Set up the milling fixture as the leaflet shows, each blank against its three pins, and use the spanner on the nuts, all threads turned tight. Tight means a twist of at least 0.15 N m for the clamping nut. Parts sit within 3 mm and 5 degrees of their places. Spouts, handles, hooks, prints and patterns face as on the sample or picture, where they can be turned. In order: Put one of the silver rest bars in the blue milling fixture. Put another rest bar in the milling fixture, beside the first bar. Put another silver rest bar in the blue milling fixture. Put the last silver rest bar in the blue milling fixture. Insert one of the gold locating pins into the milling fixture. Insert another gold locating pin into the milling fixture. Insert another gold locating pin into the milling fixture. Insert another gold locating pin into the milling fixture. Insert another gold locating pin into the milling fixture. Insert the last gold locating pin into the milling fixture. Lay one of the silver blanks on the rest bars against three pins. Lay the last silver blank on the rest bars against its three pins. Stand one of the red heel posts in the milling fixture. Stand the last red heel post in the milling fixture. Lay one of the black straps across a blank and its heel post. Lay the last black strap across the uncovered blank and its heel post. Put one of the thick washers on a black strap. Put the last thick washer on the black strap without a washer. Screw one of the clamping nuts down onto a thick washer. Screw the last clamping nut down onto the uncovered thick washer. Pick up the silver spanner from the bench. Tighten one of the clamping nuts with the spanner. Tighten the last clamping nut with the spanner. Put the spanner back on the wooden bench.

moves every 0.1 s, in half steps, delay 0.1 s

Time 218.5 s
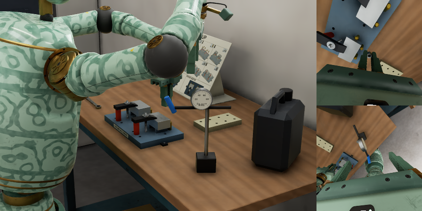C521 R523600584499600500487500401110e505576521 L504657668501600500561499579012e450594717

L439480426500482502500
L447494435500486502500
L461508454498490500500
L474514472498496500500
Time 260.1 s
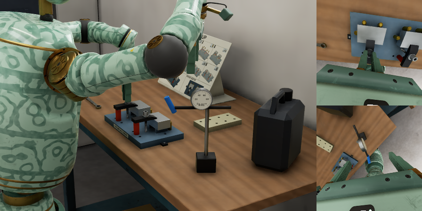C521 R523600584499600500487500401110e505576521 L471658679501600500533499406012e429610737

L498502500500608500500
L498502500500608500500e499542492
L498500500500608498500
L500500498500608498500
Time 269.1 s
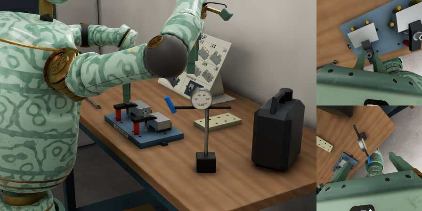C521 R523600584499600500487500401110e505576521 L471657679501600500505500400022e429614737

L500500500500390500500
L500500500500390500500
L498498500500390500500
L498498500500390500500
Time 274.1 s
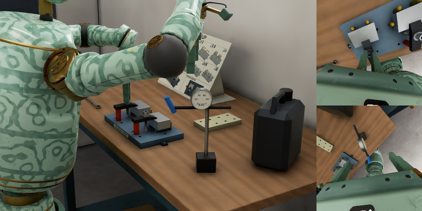C521 R523600584499600500487500401110e505576521 L471658679501600500485500401012e428614737

L500500498500610498500
L500500498500610498500
L500500498500604500500
L499500496500566500500
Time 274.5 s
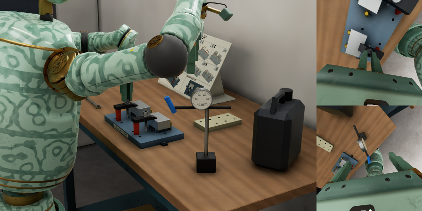C521 R523600585499600500487500401110e505575521 L471658679501600499419500442012e428622735

L499500496500526498500
hold
hold
L499500496500498500510
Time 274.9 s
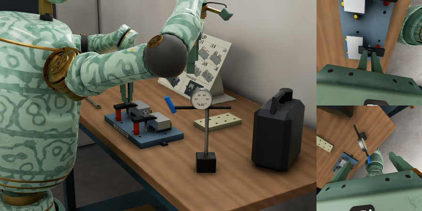C521 R523600585499600500487500401110e505575521 L471658679501600499409501460012e428624734

hold
L500500498500492500500
L498500500500454498500e499492504
L498498500500414498500
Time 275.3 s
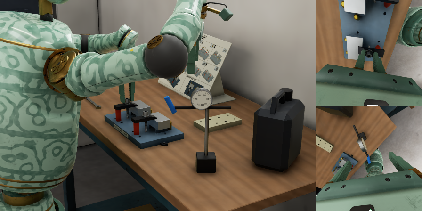C521 R523600584499600500487500401110e505576521 L472658679501600499411500454022e429624734

L498498500500394500500
L500498500500390500500
L500500500500388500500e500468508
L500498500498388500500
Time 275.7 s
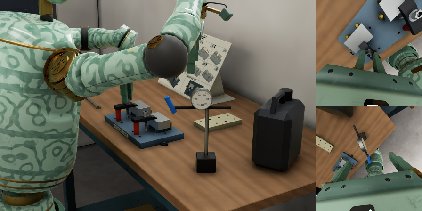C521 R523600584499600500487500401110e505576521 L472658679502600500467501406022e429617736

L498498500498390500500
L498498500500390500500
L500500500500390500500
L500500500500390500500
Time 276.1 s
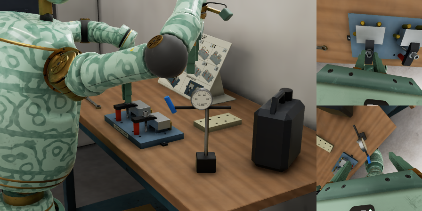C521 R523600584499600500487500401110e505575521 L471658679501600500546499411022e429610737

L498498500500390500500e502470502
L498498500500390500500
L500498500500390500500
L500498500500390500500
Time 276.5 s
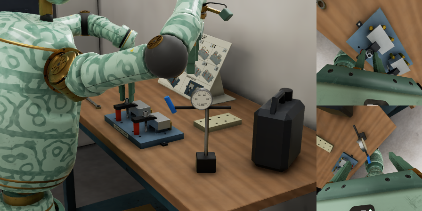C521 R523600584499600500487500401110e505576521 L471658679501600500596499471022e429603738

L498498498500390500500
L498500498498388500500
L500500500498388500500
L500498502500390500500
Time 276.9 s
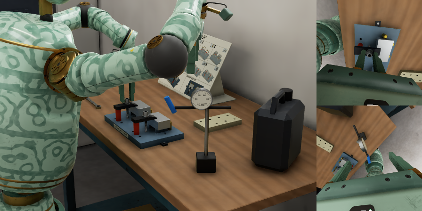C521 R523600584499600500487500401110e505576521 L471658679501600500587499549022e429595737

L498498500500390500500e499470496
L498498500500390500500
L498500500500390500500
L500500500500390500500
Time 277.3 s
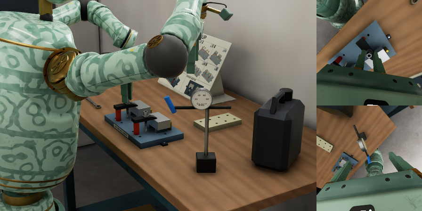C521 R523600584499600500487500401110e505575521 L471658679501600500525499597022e429588736

L500498500498390500500
L500498500498390500500
L498498500500390500500
L498498500500396500500
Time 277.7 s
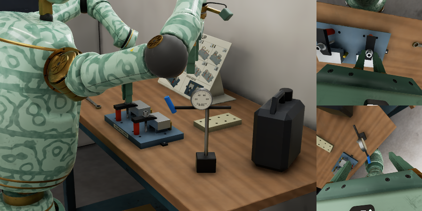C521 R523600584499600500487500401110e505576521 L472658679500600500448501585022e430581734

L498498500500434500500
L500500500500474500500
hold
L500500498500502500477
